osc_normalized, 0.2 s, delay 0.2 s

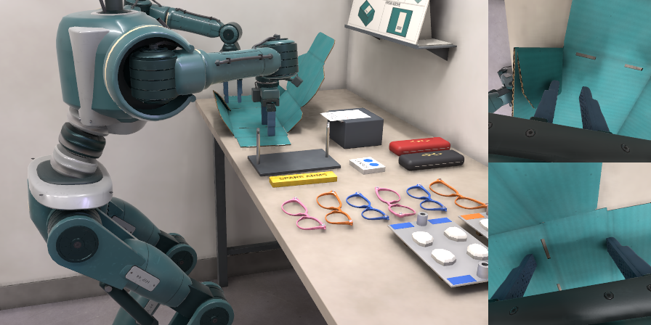R 461 123 15, 1 0 -100, -29 -96 0, 100. L 443 343 47, 1 0 -100, 96 -29 1, 30. Base. Camera -207 -1229 484, 37 85 -36, 91 -40 -1

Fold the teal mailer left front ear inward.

[0.000, 0.000, 0.000, 0.000, 0.000, 0.000, -0.82, 0.044, 0.010, 0.034, 0.000, 0.000, 0.000, 0.46, 0.000, 0.000, 0.000]
